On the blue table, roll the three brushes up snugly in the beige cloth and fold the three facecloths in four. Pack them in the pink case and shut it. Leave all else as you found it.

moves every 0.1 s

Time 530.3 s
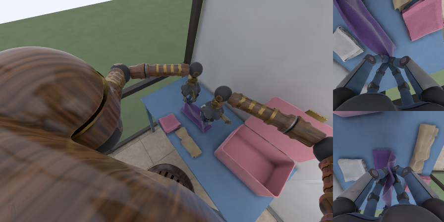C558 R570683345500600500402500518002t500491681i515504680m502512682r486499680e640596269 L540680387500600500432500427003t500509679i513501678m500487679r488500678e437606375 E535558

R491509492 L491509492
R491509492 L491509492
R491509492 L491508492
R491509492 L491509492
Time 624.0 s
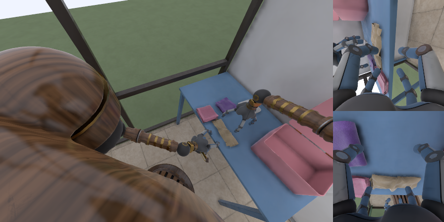C558 R636701355500600500466500406180t500400679i599500679m500599679r400500679e649584261 L581714319580549535497562421081t500551679i551500679m500450679r449500679e425659317 E535558

R524507483500502500500 L512507500504500492500e509508487
R515503489 L507503500502500495500e507504493
R504500496500501500500
hold
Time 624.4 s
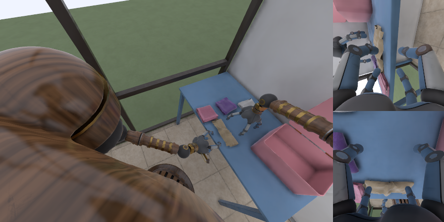C558 R643703350500600500463500407180t500400679i599500679m500599679r400500679e651585257 L585716319584541537502565424081t500551679i551500679m500450679r449500679e427660314 E535558

hold
hold
hold
R498498499 L499498500
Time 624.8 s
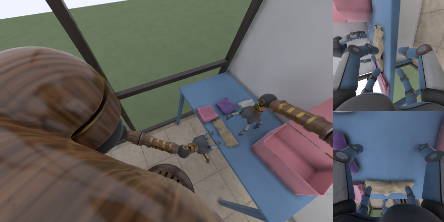C558 R643703350500600500463500407180t500400679i599500679m500599679r400500679e652585257 L585716319584541537502565424081t500551679i551500679m500450679r449500679e427660314 E535558

R498498500
hold
hold
L499498500
hold
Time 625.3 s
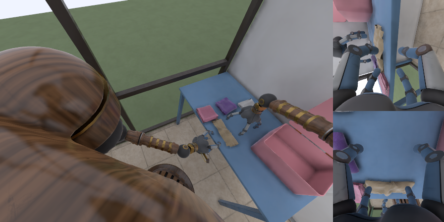C558 R642703350500600500463500407180t500400679i599500679m500599679r400500679e651585257 L585716320584541537502565424081t500551679i551500679m500450679r449500679e427660314 E535558

R500502500 L501499501
R501510500 L504499502
R501516501 L507498503
R502518501 L507498503
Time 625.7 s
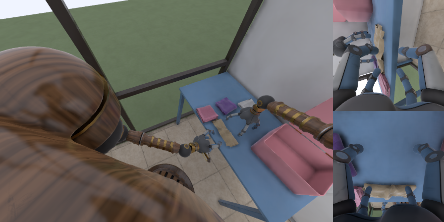C558 R643709351500600500463500407180t500400679i599500679m500599679r400500679e650588258 L587716321584541537502565424081t500551679i551500679m500450679r449500679e428661314 E535558

R501516500 L506499503
R500511499 L504499502
R499508499 L503498500
R498508499 L502498500
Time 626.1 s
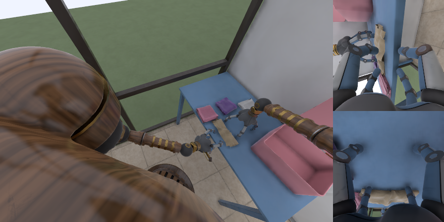C558 R643715351500600500463500407180t500400679i599500679m500599679r400500679e648592259 L589716322584541537502564424081t500551679i551500679m500450679r449500679e430662314 E535558

R499505499 L502498501
R500501500
hold
R498498499
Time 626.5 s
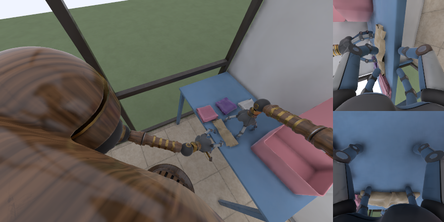C558 R644716351500600500463500407180t500400679i599500679m500599679r400500679e647593260 L590716322584541537502565424081t500551679i551500679m500450679r449500679e431662314 E535558

hold
R497498498
R494498496
R491498494
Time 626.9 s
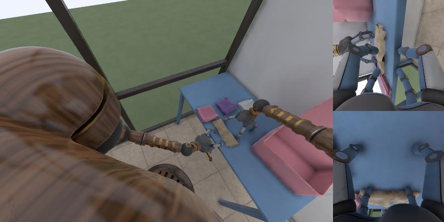C558 R642716350500600500463500407180t500400679i599500679m500599679r400500679e648593259 L590716322584541537502565424081t500551679i551500679m500450679r449500679e431662314 E535558

R490498494
R490499494
R491499494
R491499494m499501499
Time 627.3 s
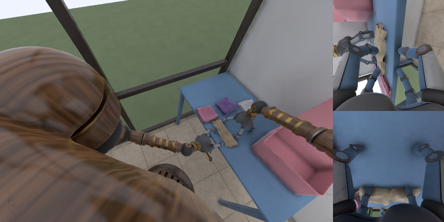C558 R638716348500600500463500407180t500400679i599500679m501599679r400500679e649593258 L590716322584541537502565424081t500551679i551500679m500450679r449500679e431662314 E535558

R490498494
R490498493
R491498493
R491499493
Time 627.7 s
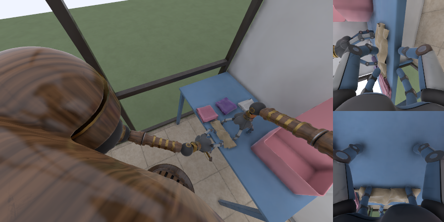C558 R634716345500600500463500407181t500400679i600500679m500600679r400500679e650592256 L590716322584541537502565424081t500551679i551500679m500450679r449500679e431662314 E535558

R491499493
R490498493
R490498493
R491498494
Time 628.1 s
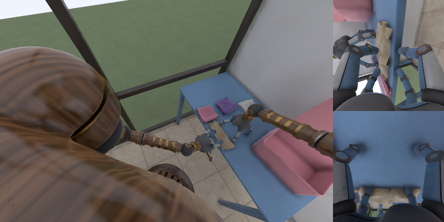C558 R631716342500600500463500407181t500400679i600500679m500600678r400500679e651592254 L590716322584541537502565424081t500551679i551500679m500450679r449500679e431662314 E535558

R491498494
R491498493e499506498
R491498493e499506498
R493499494
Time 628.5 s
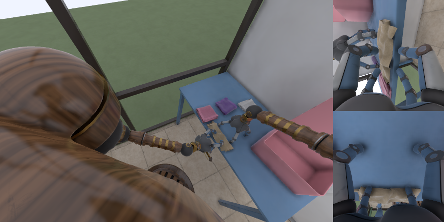C558 R627717340500600500463500407181t500400679i600500679m500600678r400500679e651592253 L590716322584541537502565424081t500551679i551500679m500450679r449500679e431662314 E535558

R496499497
R498498499
hold
hold
hold
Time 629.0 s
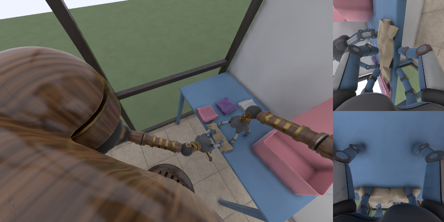C558 R627717339500600500463500407181t500400679i600500679m500600678r400500679e652592252 L590716322584541537502565424081t500551679i551500679m500450679r449500679e431662314 E535558

R497498498
R494498497
R493499497
R494499497
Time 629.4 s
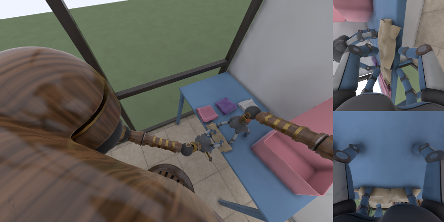C558 R625717339500600500463500407181t500400679i600500679m500600678r400500679e652592252 L590716322584541537502565424081t500551679i551500679m500450679r449500679e431662314 E535558

R494498497
R493498496
R493498496
R494498497
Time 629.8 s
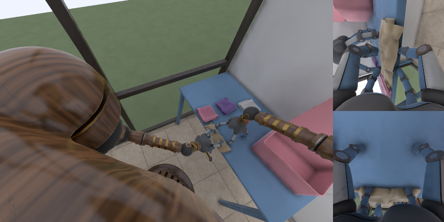C558 R622716337500600500463500407181t500400679i600500679m500600678r400500679e652592252 L590716322584541537502565424081t500551679i551500679m500450679r449500679e431662314 E535558

R494499497500499500500
R494499497
R493498497
R493498497
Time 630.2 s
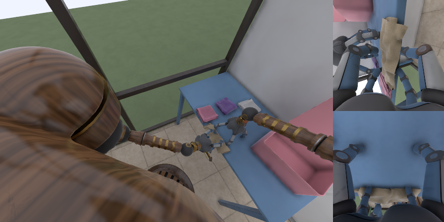C558 R620717336500600500464500407181t500400679i600500679m500600678r400500679e652592252 L590716322584541537502565424081t500551679i551500679m500450679r449500679e431662314 E535558

R494498496
R494498496
R494498497
R493498497
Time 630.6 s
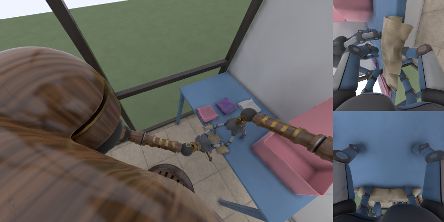C558 R617716335500600500464500407181t500400679i600500679m500600678r400500679e652592252 L590716322584541537502565424081t500551679i551500679m500450679r449500679e431662314 E535558

R493499497
R494499497
R494498497500499500500
R494498497
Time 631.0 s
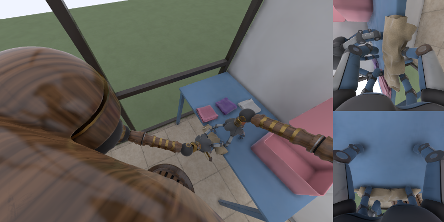C558 R615717334500600500465500406181t500400679i600500679m500600678r400500679e652592252 L590716322584541537502565424081t500551679i551500679m500450679r449500679e431662314 E535558

R496498498
Lt500500499
R499499499
hold
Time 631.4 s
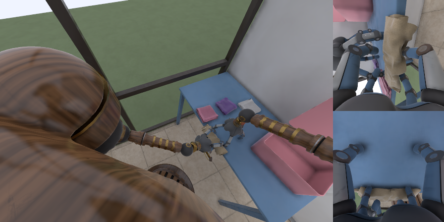C558 R615717334500600500465500406181t500400679i600500679m500600678r400500679e652592251 L590716322584541537502565424082t500551679i551500679m500450679r449500679e431662314 E535558

hold
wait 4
R499499499 L498499499t500495500i494500499m500505500r505500500
L497501499t500490500i488500499m500511500r510500500
L497501499t500489500i488500500m500511500r511500500
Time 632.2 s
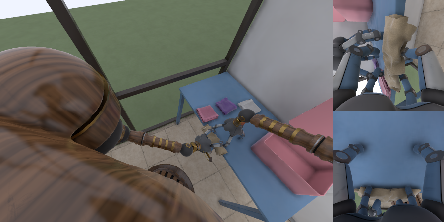C558 R615717333500600500465500406181t500400679i600500679m500600678r400500679e652592252 L589716322584541537502565424072t500546679i546500679m500454679r453500679e431662314 E535558

L498501498i493500500m500507500
Rr500500499 L498501498t500496499i495500498m500506498r506500498
Ri499501500 L498501499t500493497i489500496m500512496r512500496
L498500499t500490497i486500495m500515495r515500495
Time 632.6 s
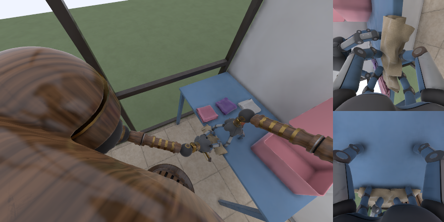C558 R615717333500600500465500406181t500400679i600500679m500600678r401500678e652592252 L589717322584541537502565424052t500537677i536500677m500465677r464500677e430662313 E535558

Rr499500500 Lm500511496r511500496
Lt500495499i493500498m500506498r507500498
Lt500501501i501500501m499499501r499500501
Rm501500501 Li502501502m499498502r498500502
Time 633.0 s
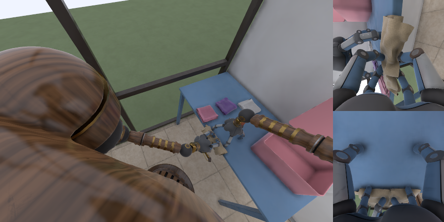C558 R615717333500600500465500406181t500400679i600500679m500600678r400500678e652592252 L589717321584541537502565424037t500530676i527499674m501473674r473500674e430662313 E535558

Lt500501501
L499499500i500501501m499500501
Rm500499500 L499500499t500499500m499501500r501500500
L498500499i498501500
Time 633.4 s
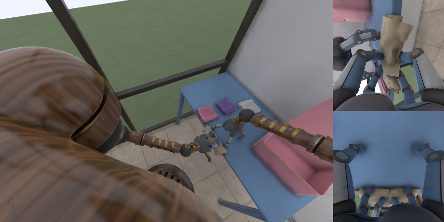C558 R615717333500600500465500406181t500400679i600500679m500600679r400500678e652592252 L588718321584541537502565424040t500531677i529499676m501471676r471500676e430662313 E535558

L498500499t500499500m499502500
L498501500
Ri500499500 L498501500t500499500m499503499r501500500
L498501499t500499500i497502499r502500500
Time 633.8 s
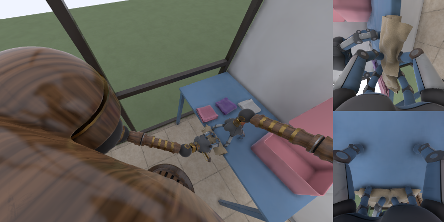C558 R615717333500600500465500406180t500400679i600500679m500600679r400500678e652592252 L588718321584540537502565424039t500530677i529498677m502471677r472500676e430662313 E535558

hold
L499501500t500499500i496502499m498504499
hold
Lt500499500
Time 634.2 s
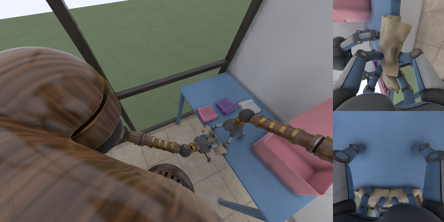C558 R615717334500600500465500406180t500400679i600500679m500600679r400500678e652592252 L588718321584540537502565424039t500529677i530498677m502471677r473500676e430662313 E535558

Lt500499500m498505498
Li495502498r502500500
Lt500499500
hold
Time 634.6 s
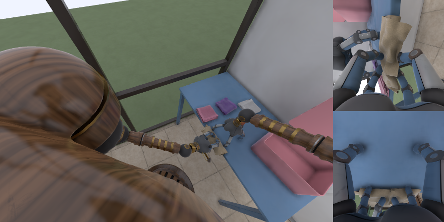C558 R615717334500600500465500406180t500400679i600500679m500600679r400500678e652592252 L588718321584540537502565424038t500528677i529498677m502471677r474500677e430662313 E535558

Lt500499500
R501499500 L500500500m498506498
R504498502 L500498500t500499500i494502498
R506497503i500500501 L499496500r502500499
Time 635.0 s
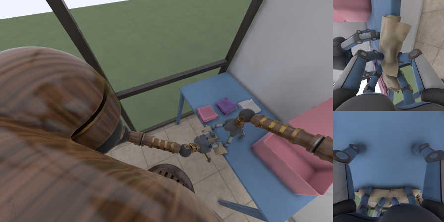C558 R616717334500600500465500406180t500400679i600500679m500600679r400500678e652592252 L588718321584540537502565424035t500527677i528498677m502473677r474500677e430662313 E535558

R506497503 L499494501t500499500
R508495503i500501500 L500492500
R511493505 L500490499500501500500t500498499i497501499m499503499r503499499
R513491506 L500489499t500497499i496501499m499505499r504499499
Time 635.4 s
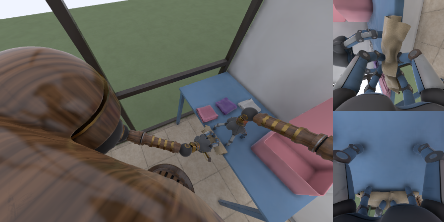C558 R619715336500600500465500406180t500400679i600500679m500600679r400500678e652591252 L588715321584541536501565424032t500527677i524500676m501475676r474501676e429661315 E535558

R513490506 L500489500t500496499i496500499m499506498r505499498
R515490506 L501489500t500496498i495500498m499507497r507499497
R517489507 L502489501t500495498i494500498m499507497r508498497
R517488508 L503489502t500495498i494500497m498508496r509498496
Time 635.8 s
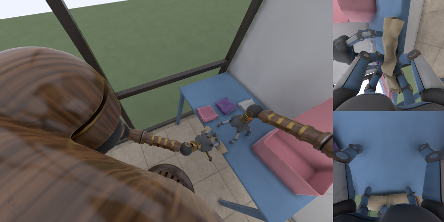C558 R626712339500600500465500406180t500400679i600500679m500600679r400500678e653589252 L589711322584541536501564424025t500523676i520499675m502479675r477502676e429660316 E535558

R518488509 L505489502i494501498m498508497
R519488509 L507489502t500496499i495501498r507498497
R520487509 L507489503t500497499
R515489507 L505491502t500500501i501501501m498500500r501498500
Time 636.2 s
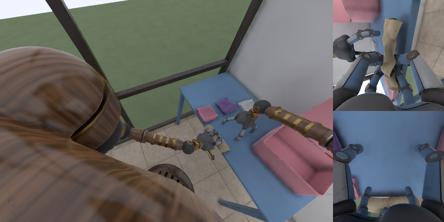C558 R635707343500600500465500406180t500400679i600500679m500600679r400500678e653586252 L591707323584541536501564424021t500521676i518499674m502481675r480502675e431660317 E535558

R507493503 L502494501
hold
R499498499 Lt500498499i498501499m499503499r503498499
Lt500497499i497501499m499504499r505498499
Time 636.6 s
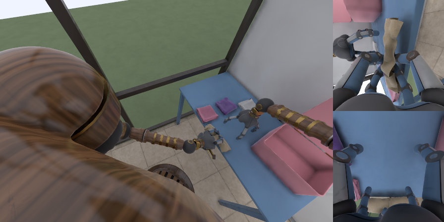C558 R637705344500600500465500406180t500400679i600500679m500599679r400500678e654585252 L592706323584541536501565424022t500522677i519499675m501480675r479502676e432660317 E535558

Li495501498m499505498r506498498
Lt500496499i494501498m499506498r507498497
Lt500495498i493501497m499508497r508498496
Lt500494497i492501496m498509496r510498495
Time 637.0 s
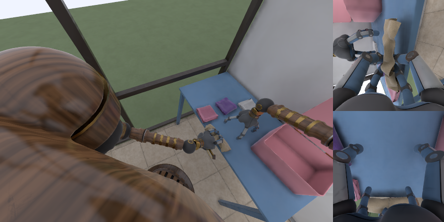C558 R637706344500600500465500406180t500400679i600500679m500599679r400500678e654585252 L592706323584541536501565424018t500520677i518499676m502482676r480502676e432661317 E535558

hold
hold
hold
hold
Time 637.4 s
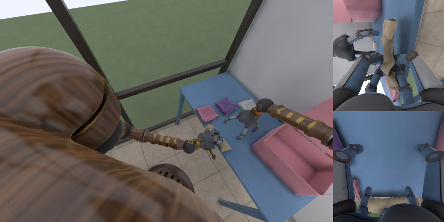C558 R637706344500600500465500406180t500400679i600500679m500599679r400500678e654585252 L592706323584541536501565424017t500520676i517498675m503483675r480503676e432661317 E535558

hold
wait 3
Lt500495498
Rt500501500r502500500 L499498499
R499492500500501500500t500506500i494500500m500494500r507500500 L499494499i492502496
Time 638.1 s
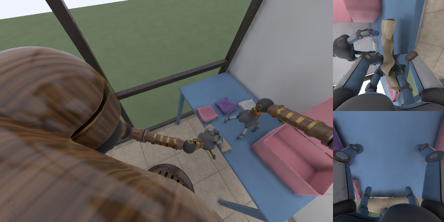C558 R637706344500600500465500406180t500400679i600500679m500599679r400500678e654585252 L592706323584541536501565424017t500519676i517498675m503483675r481503676e432661317 E535558

R499481500500503500500t500512500i489500500m500489500r512500500 L500487500500499501500
R500474500500504500500t500511500i488500500m500488500r513500500 L500482500499499502500m497508496
R500473500500504500500t500507500i488500500m500488500r513500500 L501480500499499503500r510497495
R500473500500504500500t500504500i488500500m500488500r513500500 L501480501499499502500t500495498
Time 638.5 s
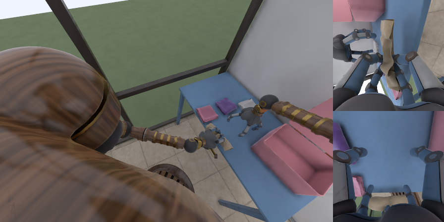C558 R637696344500600500460500408154t500413679i586500679m500586679r415500678e655580251 L593700324582544537500564423016t500519676i517498676m502483675r481504676e433660319 E535558

R499474500500504500500t500504500i488500500m500488500r513500500 L501481500499500502500
R499474500499504500500t500506500i488500500m500488500r513500501 L500481500499499502500
R499474500499504500500t500508500i488500500m500488500r513500500 L500481499499499502500t500495497i491502496
R500473501500504500500t500509500i488500500m500488500r512500500 L500481501499499502500
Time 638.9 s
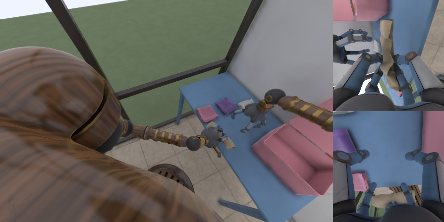C558 R637686344500600500454500411132t500420679i571500679m500571679r431500679e657573250 L593692324580547537499562422016t500519676i517498676m503483675r481504676e435660321 E535558

R499474500500504500500t500510500i488500500m500488500r512500500 L501481500499499502500
R501475494500504500500t500510500i488500500m500488500r510500500 L501481500499499502500
R505476486500506500500t500511500i495500500m500495500r505500500 L501480500499499503500
R509477478500507500500t500512500i495500500m500495500r503500500 L501478500499499503500
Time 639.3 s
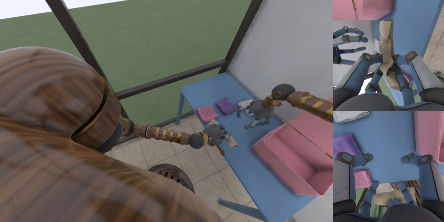C558 R639675342500600500448501415106t500433679i558500679m500558679r443500679e659567245 L594685324578551537497561421016t500518676i517497676m502483676r481504676e438660321 E535558

R511478472500508500500t500512500i496500500r502500500 L502477500499498503500
R512479468499508501500t500501499i494500499m500494499r505500499 L502477500499498503500
R513480467499508501500t500504499i489500498m500489498r510500498e509493469 L502478500498498503500e515508489
R513480468500509500500t500501500i499500500m500499500r501500500 L501478501498498503500e516508487
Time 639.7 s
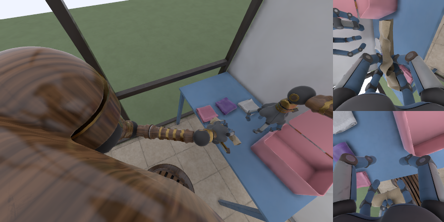C558 R643667330500600500439500421093t500441678i553500678m500554678r447500678e664560232 L595677324575555537496559419016t500518676i517497676m502483676r481504676e444662319 E535558

R512479469500509500500t500506500i497500500m500497500r503500500 L501477501499498503500e517507486
R512479469499508500500t500502501i505500501m500505501r495500501 L501477500499498503500
R512479469499508500500 L501478500498498503500
R511481467499509501500 L501479501498498503500
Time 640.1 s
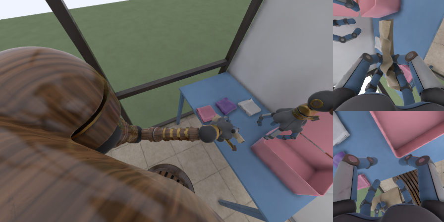C558 R650658315501600501428501431088t500445679i553500679m500553679r447500678e666553217 L596666325570561537495556417016t500518676i517497676m502483676r481504676e452665312 E535558

R511483465499509501500 L501482501499498503500
R510488461499508500500 L500488500
R508493456500508500500 L499494500500499501500
R507496454500508500500 L499497500499498501500
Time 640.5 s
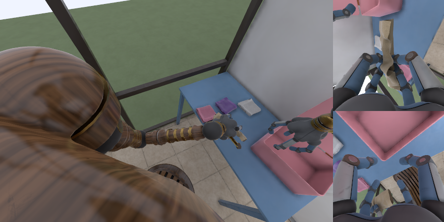C558 R655653298500600501419500441090t500445679i554500679m500554679r446500679e666548199 L596662325567564538495555416016t500518676i517497676m503483676r481504676e458667306 E535558

R507497454499508500500
R508497454499508500500 L499497500500499501500
R508497454500508500500 L499497501500499501500
R508497454500508500500 L500498499499499501500
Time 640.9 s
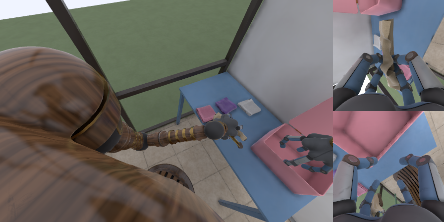C558 R659653277500600501412501452090t500445679i554500679m500554679r446500679e662545179 L596662326565565538496554416016t500519676i517497676m503483676r482504676e461668303 E535558

R507497454499508500500 L499498500
R507497454499508501500 L499497500500499501500
R508497454499508500500e484500460 L499497501500498501500
R508497454500508500500 L500497500499498501500
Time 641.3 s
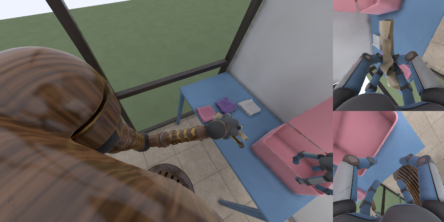C558 R662652260500600500408500462090t500445679i554500679m500554679r446500679e655543160 L596661326564567539496553415016t500519676i517497676m503483676r482504676e463668302 E535558

R508497454500508500500
R507497454499508500500 L499497500499499501500
R507496454499508500500 L499497500
R508496454500508500500 L499497500500499501500
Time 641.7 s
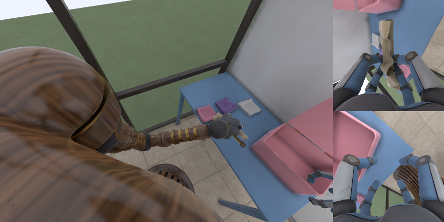C558 R667652237500600500403500475090t500445679i554500679m500554679r446500679e644540143 L597661326562568539497551414016t500519676i517497676m503483676r482504676e465668303 E535558

R508497454500508500500 L499497501500499501500
R505497466499506500500 L499497500499499501500
R501497485
hold
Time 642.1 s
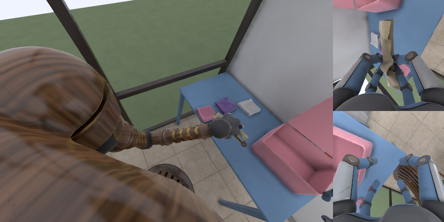C558 R670651223500600500401500483090t500445679i554500679m500554679r446500679e636538134 L597661327560570539497551414016t500519676i517497676m503483676r482504676e467667306 E535558

hold
hold
hold
hold
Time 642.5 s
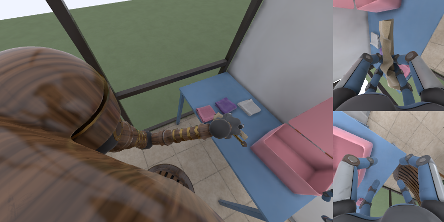C558 R670651223500600500401500483090t500445679i554500679m500554679r446500679e636538133 L597661327560570539497551414016t500519676i517497676m503483676r482504676e467667306 E535558

L498498498
hold
R498498500
hold
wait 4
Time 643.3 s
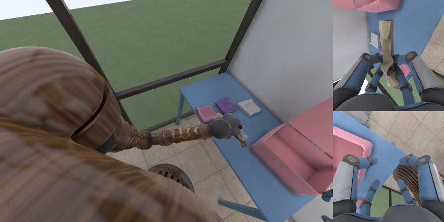C558 R669651223500600500401500483090t500445679i554500679m500554679r446500679e636538133 L597661326560570539497551414016t500519676i517497676m503483676r482504676e467667305 E535558

hold
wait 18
Lm497509496
hold
hold
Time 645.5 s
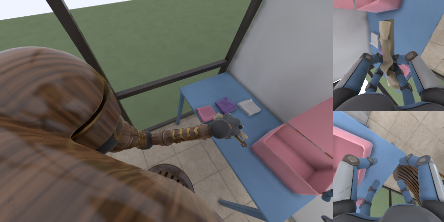C558 R669651223500600500401500483090t500445679i554500679m500554679r446500679e636538133 L597661326560570539497551414015t500518676i516497676m502484676r482504676e467667305 E535558

Lt500495498
hold
hold
Lr510496495
